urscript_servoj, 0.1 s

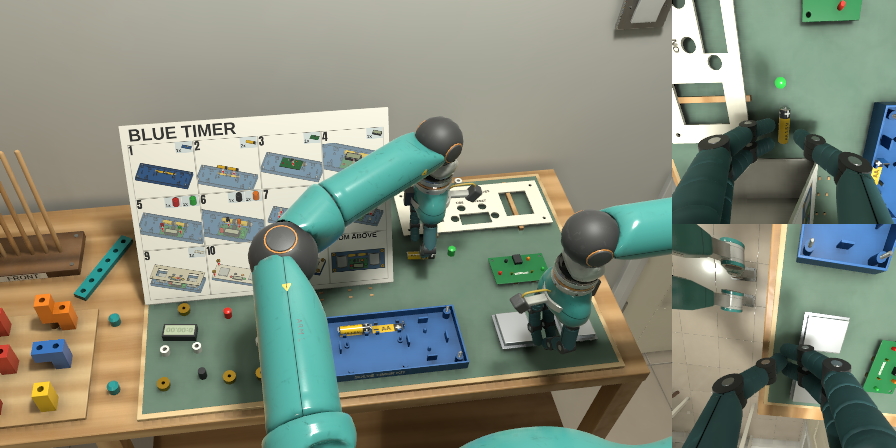R joints 136 72 -84 134 111 -82 78, 359 -127 78, 1 0 -100, 98 19 1, 0, tips 0 -5 145, 12 4 146, -12 4 146. L joints 122 37 -73 70 -85 95 -123, 588 16 53, 1 0 -100, -100 6 -1, 19, tips 0 19 146, 12 -18 146, -12 -18 146. Torso joints 353. Base. Camera -186 261 985, 66 -8 -74, -11 -99 1
servoj([2.3650, 1.2592, -1.4612, 2.3344, 1.9436, -1.4357, 1.3605]) # right
rq_move(255) # right
set_thumb([0.000, -0.005, 0.145]) # right
set_index([0.012, 0.004, 0.146]) # right
set_middle([-0.012, 0.004, 0.146]) # right
servoj([2.1322, 0.6393, -1.2698, 1.2183, -1.4898, 1.6651, -2.1521]) # left
rq_move(216) # left
set_thumb([0.000, 0.019, 0.146]) # left
set_index([0.012, -0.018, 0.146]) # left
set_middle([-0.012, -0.018, 0.146]) # left
set_torso([0.353])
set_base([0.000, 0.000, 0.0000])

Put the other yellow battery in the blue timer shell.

set_thumb([0.000, -0.003, 0.144]) # right
set_index([0.012, 0.002, 0.146]) # right
set_middle([-0.012, 0.002, 0.146]) # right
rq_move(212) # left
set_thumb([0.000, 0.020, 0.146]) # left
set_index([0.012, -0.019, 0.146]) # left
set_middle([-0.012, -0.019, 0.146]) # left
